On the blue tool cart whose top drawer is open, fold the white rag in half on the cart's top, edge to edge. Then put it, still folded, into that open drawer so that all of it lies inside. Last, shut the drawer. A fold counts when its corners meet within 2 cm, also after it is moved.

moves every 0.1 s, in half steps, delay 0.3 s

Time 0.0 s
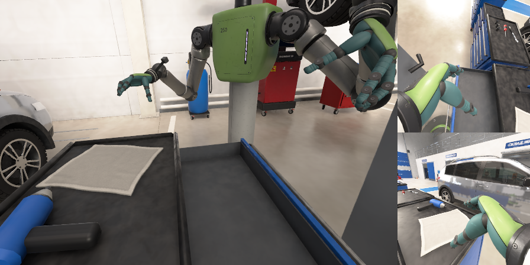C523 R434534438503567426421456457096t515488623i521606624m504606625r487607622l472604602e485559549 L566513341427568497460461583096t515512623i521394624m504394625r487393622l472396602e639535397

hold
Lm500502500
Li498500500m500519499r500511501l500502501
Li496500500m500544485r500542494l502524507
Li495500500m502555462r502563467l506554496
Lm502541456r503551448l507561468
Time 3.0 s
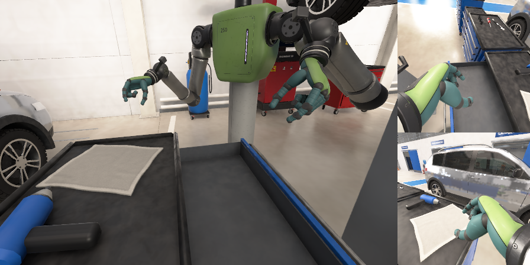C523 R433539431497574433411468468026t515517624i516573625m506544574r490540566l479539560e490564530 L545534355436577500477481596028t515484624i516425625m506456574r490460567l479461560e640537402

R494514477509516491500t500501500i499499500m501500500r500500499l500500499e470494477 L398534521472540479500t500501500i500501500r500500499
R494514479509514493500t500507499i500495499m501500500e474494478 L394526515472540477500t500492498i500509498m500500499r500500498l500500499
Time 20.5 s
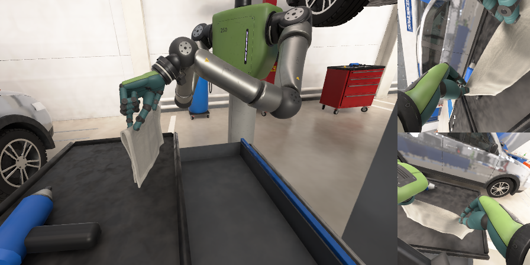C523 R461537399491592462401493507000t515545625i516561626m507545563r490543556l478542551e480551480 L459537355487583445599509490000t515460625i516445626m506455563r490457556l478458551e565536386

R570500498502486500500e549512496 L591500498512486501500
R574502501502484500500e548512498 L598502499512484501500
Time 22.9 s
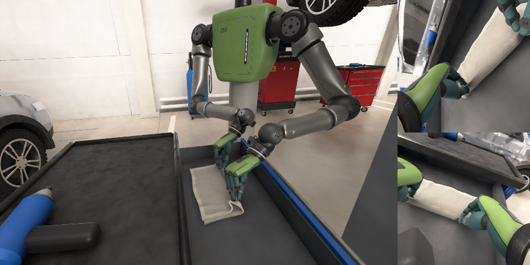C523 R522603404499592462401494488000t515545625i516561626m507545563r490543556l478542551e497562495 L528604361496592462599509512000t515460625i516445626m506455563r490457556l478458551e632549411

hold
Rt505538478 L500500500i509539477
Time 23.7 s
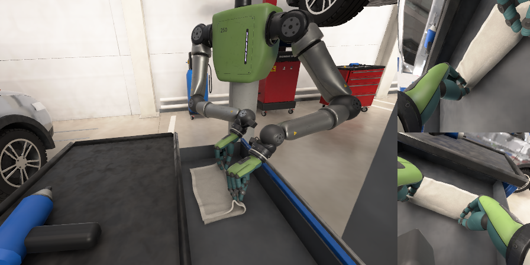C523 R522603405499593463401495488012t515530627i516571628m507543567r490542559l479540554e496561494 L528604361496592462599509512000t515462624i516444625m506455567r490459559l479460554e632549411

R500498500r500500502 L500498500t500502500i500498500m500500502r500500502
Ri500501500 L500498500m500500502r500500501l500500502
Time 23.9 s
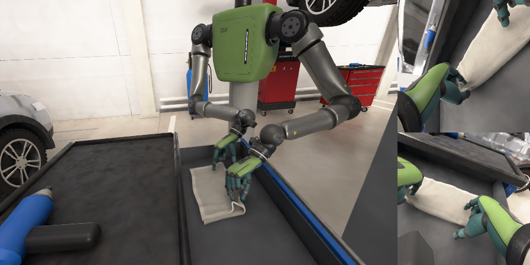C523 R522603404500593463401495488065t515493625i515603624m507543571r490541564l478539557e496561493 L528604361496592462599509512016t515475624i515431625m506457570r490460564l478461557e632549411

R502498500l501500502 L500498500m500500502
R500496500 L500498500m500500502
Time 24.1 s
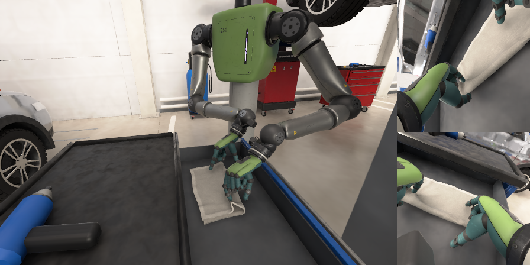C523 R522603405499593463401495488072t515487623i515605624m507543574r490540565l478539558e495561493 L528603361496592462599509512021t515478624i515428625m506456571r490460565l478461558e632549411

R498490500 L500490500
R492482499500498500500 L500482500502498500500
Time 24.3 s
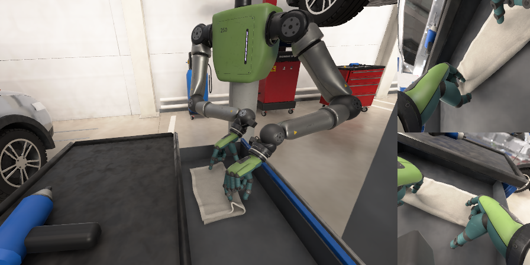C523 R522603404499593463401495488072t515487623i515606623m507543574r490541566l478539559e496561493 L528603361496592462599509512020t515477624i515429625m506456572r490460566l478461559e632549411

R484462499498496502500 L502464500504494502500
R476442498498496502500 L504446500505488507500
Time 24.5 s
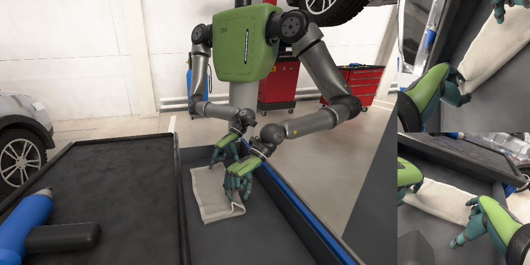C523 R522602405500593463401495488072t515487623i515606624m507544574r490541566l479539560e495561493 L528602361496592462599509512019t515477624i515429625m506457573r490460566l478461559e632549411

R466432499500496502500e462490495 L512440501511482511500
R456434502500494502500e452488498 L518444504515476513500
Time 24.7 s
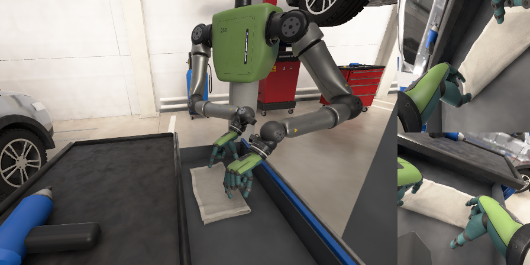C523 R520598404500593462401494487072t515487623i515606624m507544574r490541566l479539560e494561494 L528599361496593463599509514019t515477624i515429625m506457574r490460566l478461559e633548411

R451438504500492504500e449488504 L522448506517474514500
R447438505500490504500e449486506 L523448508517472516500
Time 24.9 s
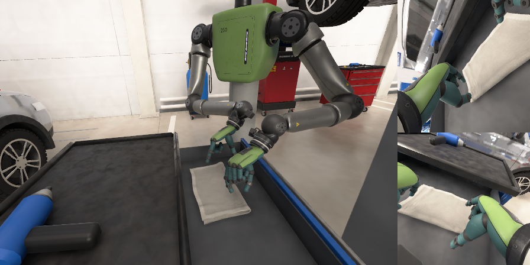C523 R517590404500592462401494485072t515487623i515606624m507544574r490541566l479539560e490560493 L529592362495594466597513521019t515477624i515429625m506457574r490460566l478461559e635548412

R447442505500490502500e449484508 L531454511517472516500
R443444509498492502500e447482511 L543462514519472516500
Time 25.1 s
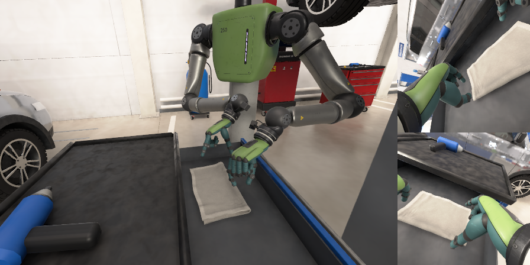C523 R511583405500592461402492482072t515487623i515606624m507544574r490541566l479539560e484559493 L532586363493596472594516531019t515477624i515429625m506457574r490460566l478461559e637548414

R440448517498492504500 L560472521517474514500
R434452522500490504500 L578482529517474514500
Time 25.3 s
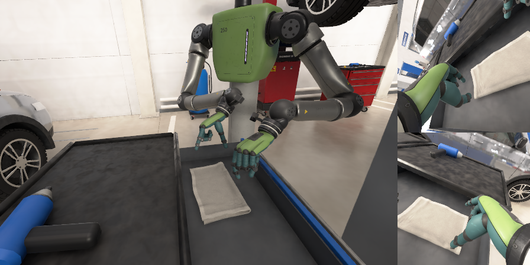C523 R506577405501592461403492478072t515487623i515606624m507544574r490541566l479539560e478557494 L535581364489597477589520542019t515477624i515429625m506457574r490460566l478461559e639548418

R433458526500490504500 L589492534517474514500
R433462526498490504500e438474541 L591498534515474513500e561462600
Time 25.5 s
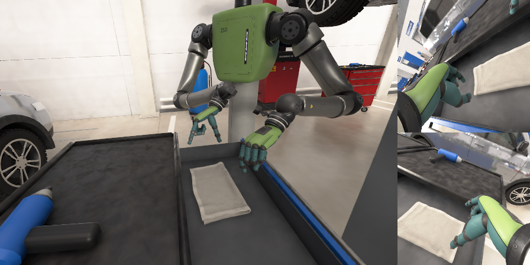C523 R499571407501592461404490475072t515487623i515606624m507544574r490541566l479539560e472555496 L541578367486597482583522552019t515477624i515429625m506457574r490460566l478461559e644546424

R433464526498490504500e436470545 L595500536515476513500e557452605
R431462528498490504500e439468549 L597500539515476513500e555440603
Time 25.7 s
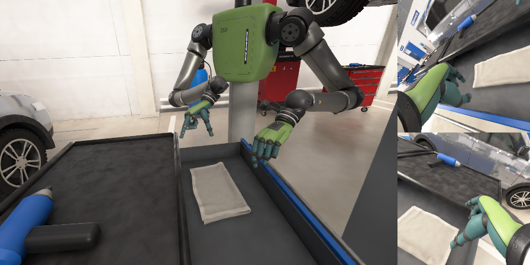C523 R492566410501592461405489472072t515487623i515606624m507544574r490541566l479539560e466553500 L550577371482597487576522561019t515477624i515429625m506457574r490460566l478461559e652542434

R433464528500490504500e445466553 L593506536515476513500
R429466530500490504500e445462559 L589514534515474513500
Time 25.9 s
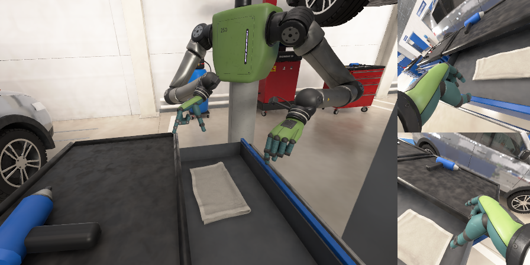C523 R484562413501591460406487468072t515487623i515606624m507544574r490541566l479539560e458550505 L561576375477597491568523570019t515477624i515429625m506457574r490460566l478461559e658537446

R433476528498488504500 L566538526515476511500
R440486525498488504500 L539566515513478511500
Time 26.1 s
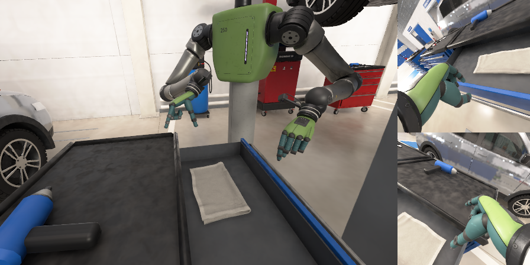C523 R477558416502591459408486464072t515487623i515606624m507544574r490541566l479539560e452546511 L571577379473596494560522577019t515477624i515429625m506457574r490460566l478461559e663530456

R446496521500488504500 L517580508511482509500
R458500518500490504500 L502578502509486507500
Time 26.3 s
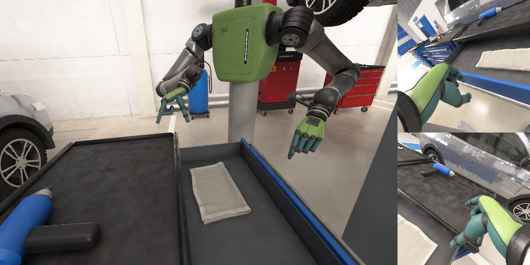C523 R469555419502591459410484460072t515487623i515606624m507544574r490541566l479539560e447541518 L578580383469595496552520583019t515477624i515429625m506457574r490460566l478461559e665524464

R469502513498494502500 L496564500507488507500
R479502508498496502500 L496544500506492505500
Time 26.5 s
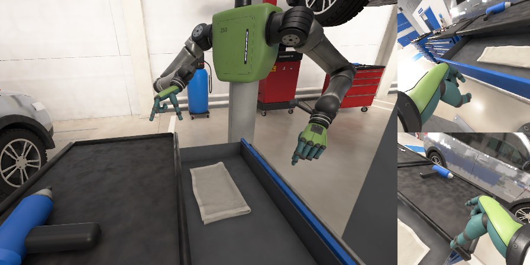C523 R463554421503591459412482456072t515487623i515606624m507544574r490541566l479539560e443538525 L581589384465594498545519587019t515477624i515429625m506457574r490460566l478461559e663527467

R488500505 L500524500
R496500502500498500500 L500508500
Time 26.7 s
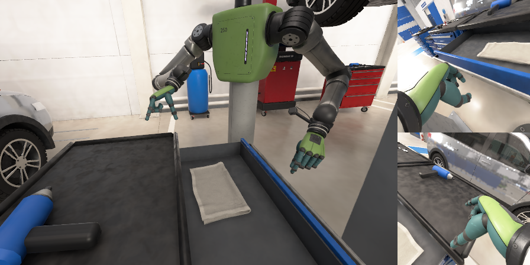C523 R460554423503591458413481454072t515487623i515606624m507544574r490541566l479539560e441535529 L580596384462593499540517590019t515477624i515429625m506457574r490460566l478461559e660530468

R500500500
hold
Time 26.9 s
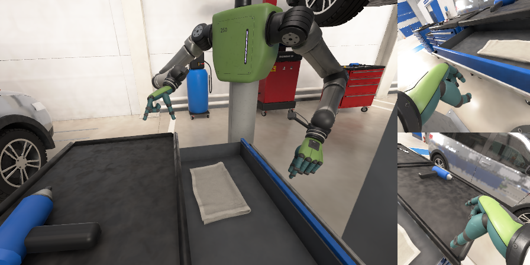C523 R458554423503591458414481453072t515487623i515606624m507544574r490541566l479539560e441534531 L580599384462592500539516591019t515477624i515429625m506457574r490460566l478461559e659532468

hold
L488498497
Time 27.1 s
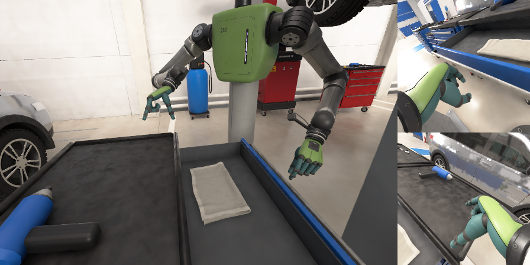C523 R458554423503591458414481452072t515487623i515606624m507544574r490541566l479539560e441534531 L580599384462592500539516591019t515477624i515429625m506457574r490460566l478461559e659532468

L472500496
L460500494
L454498494
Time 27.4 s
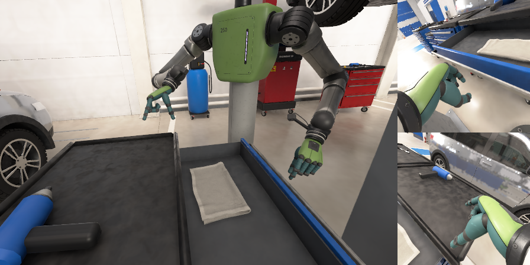C523 R458554423503591458414481452072t515487623i515606624m507544574r490541566l479539560e441534531 L580599384462592500539516591019t515477624i515429625m506457574r490460566l478461559e658533468

L445500491
L432500492
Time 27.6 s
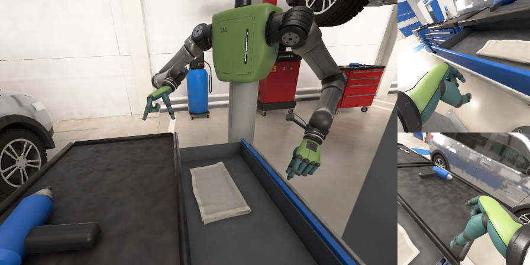C523 R458554423503591458414481452072t515487623i515606624m507544574r490541566l479539560e441534531 L576599383462592500539516591019t515477624i515429625m506457574r490460566l478461559e655536469

L419500489
L407500488e429558482
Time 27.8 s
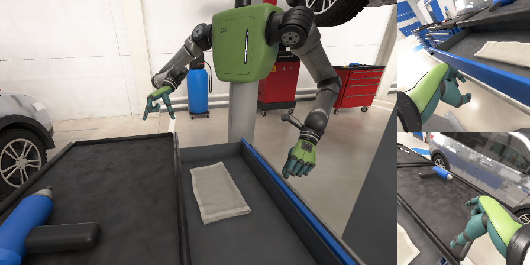C523 R458554423503591458414481452072t515487623i515606624m507544574r490541566l479539560e441534531 L571599382462592499538516591018t515477624i515430625m506457574r490460566l478461559e650541469

L401500487i501499501e435550466
L399500487e446542449
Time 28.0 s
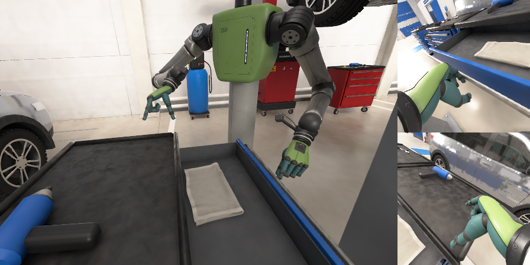C523 R458554423503591458414481452072t515487623i515606624m507544574r490541566l479539560e441534531 L564599381462592499538516591018t515477624i515431625m507457574r490460566l478461559e642548469

L397498487i501498501e447538443
L401498487e447534441
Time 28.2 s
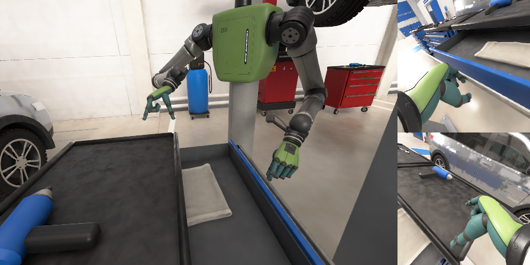C523 R458554423503591458414481452072t515487623i515606624m507544574r490541566l479539560e441534531 L553599379462592499538516591018t515477624i515431625m507457574r490460566l478461559e635553465

L399498489e443530443
L399500487e439526442
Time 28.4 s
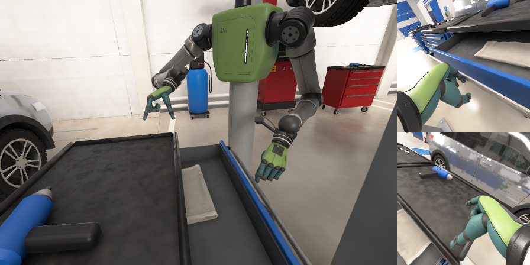C523 R458554423503591458414481452072t515487623i515606624m507544574r490541566l479539560e441534531 L542599378462592499538516591019t515477624i515430626m506457574r490460566l478461559e629557459

L401500487e441522439
L405498490e441516439
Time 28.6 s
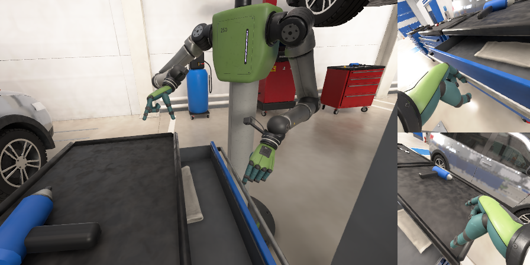C523 R458554423503591458414481452072t515487623i515606624m507544574r490541566l479539560e441534531 L532599376462593499538516591019t515477624i515430626m506457574r490460566l478461559e623561453

L418498491e449510443
L430498492e458504450
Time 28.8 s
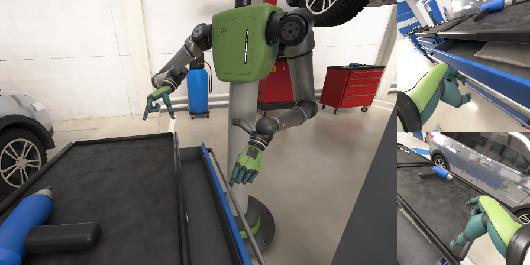C523 R458554423503591458414481452072t515487623i515606624m507544574r490541566l479539560e441534531 L521599375462593499538516591019t515477624i515430626m506457574r490460566l478461559e616563446

L446500493i500499500e470500455
L456500494e473500469
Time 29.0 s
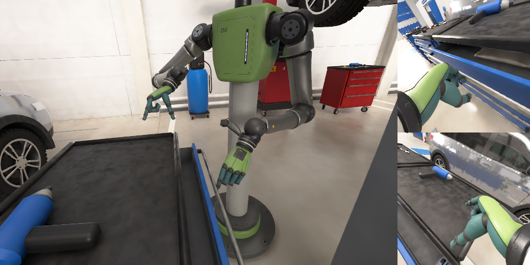C523 R458554423503591458414481452072t515487623i515606624m507544574r490541566l479539560e441534531 L511599373462593499538516591019t515477624i515430626m506457574r490460566l478461559e610565440

L464500495e471502483
L468502497e476500482
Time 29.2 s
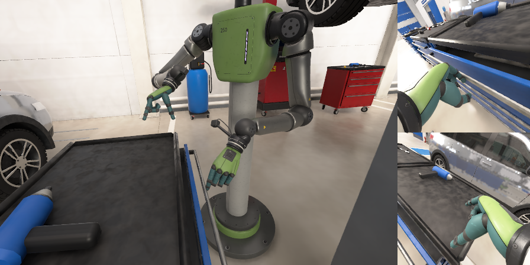C523 R458554423503591458414481452072t515487623i515606624m507544574r490541566l479539560e441534531 L504599372462593499538516591019t515477624i515430626m506457574r490460566l478461559e607565435

L478500498i500500499e487498483
Li500496500
